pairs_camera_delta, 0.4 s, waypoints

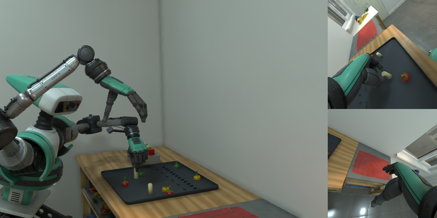R -122 29 1208, 3 99 14, 100 -3 3, 96, tips 15 -12 123, 21 106 124, 4 106 125, -13 107 122, -28 104 102. L -125 265 1761, 3 99 13, -41 -11 91, 5, tips 15 -33 124, 16 -62 126, 6 -44 69, -9 -41 61, -21 -40 55. Base. Camera 579, -3 -99 -13

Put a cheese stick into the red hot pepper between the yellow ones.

R: position x=+0 y=+0 z=+0 | L: position x=+23 y=-51 z=+145 rotation rx=+0.1 ry=-5.0 rz=-0.6 grip=-5 thumb thumb_x=+1 thumb_y=-5 thumb_z=-1 index index_x=+1 index_y=+5 index_z=-1 middle middle_x=+0 middle_y=+0 middle_z=+0 ring ring_x=+0 ring_y=+0 ring_z=+0 little little_x=+0 little_y=+0 little_z=+0 | base forward=+0 left=+0 turn_left=+0.0
